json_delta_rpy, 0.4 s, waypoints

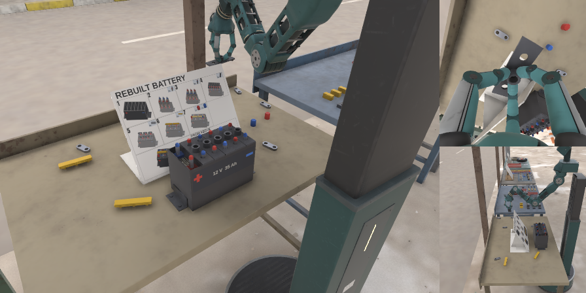R 593 -49 268, 2 1 -100, -99 -15 -2, 15, tips 0 -14 150, 14 8 151, -16 9 152. Base. Camera -393 582 664, 69 -44 -57, -54 -84 1

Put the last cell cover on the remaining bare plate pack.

{"arm": {"position": {"x": -41.7, "y": 72.7, "z": 50.2}, "rotation": {"roll": 0.0, "pitch": -0.8, "yaw": 12.0}, "grip": 0.22, "thumb": {"thumb_x": 0.0, "thumb_y": 29.0, "thumb_z": -19.1}, "index": {"index_x": -40.0, "index_y": -21.0, "index_z": -36.0}, "middle": {"middle_x": 41.0, "middle_y": -23.0, "middle_z": -39.0}}}
